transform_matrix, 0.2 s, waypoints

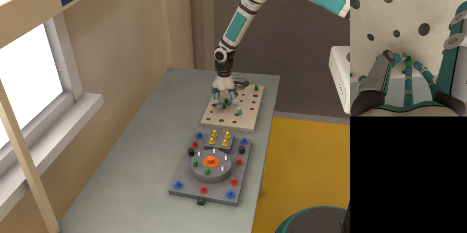R 552 -237 43, 0 0 -100, 93 36 0, 24, tips 0 -20 147, 113 -37 129, 12 17 147, -12 16 147, -113 -37 129. Base. Camera 439 1168 942, 20 -80 -56, -98 -19 -8
matrix: -0.363 0.932 -0.001 0.552 0.932 0.363 0.001 -0.237 0.001 0.000 -1.000 0.043; gripper: 0.024; thumb: 0.000 -0.020 0.147; index: 0.113 -0.037 0.129; middle: 0.012 0.017 0.147; ring: -0.012 0.016 0.147; little: -0.113 -0.037 0.129
base: 0.000 0.000 0.000

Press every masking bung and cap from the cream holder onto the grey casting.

matrix: -0.363 0.932 0.002 0.552 0.932 0.363 0.000 -0.237 -0.001 0.002 -1.000 0.039; gripper: 0.015; thumb: 0.000 -0.014 0.147; index: 0.113 -0.036 0.129; middle: 0.009 0.012 0.147; ring: -0.009 0.012 0.147; little: -0.112 -0.036 0.130
